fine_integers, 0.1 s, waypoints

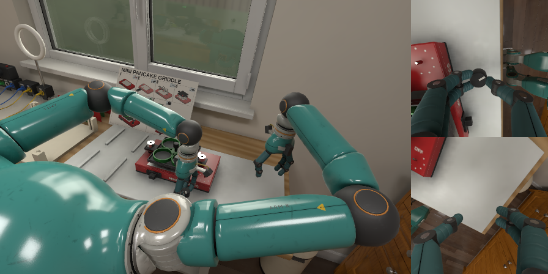R 438 -432 173, 1 0 -100, 56 -83 0, 59, tips 0 -39 146, 12 38 146, -12 37 147. L 355 -178 69, 0 0 -100, -98 18 0, 19, tips 0 18 144, 12 -19 146, -12 -17 146. Base. Camera -126 -317 636, 81 16 -56, 26 -96 11
43847,-43215,17345,30025,9219,81,5931,0,-3885,14574,1151,3775,14645,-1152,3738,14689,35483,-17824,6853,20126,-24099,45,1899,0,1793,14418,1152,-1916,14635,-1152,-1716,14644,0,0,0

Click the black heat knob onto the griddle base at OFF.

43938,-43144,17282,29916,9184,21,6004,0,-3916,14577,1151,3837,14720,-1151,3688,14684,36198,-18301,9595,22822,-21569,48,424,0,-1683,12243,1151,1102,13140,-1152,1276,13153,37,58,6
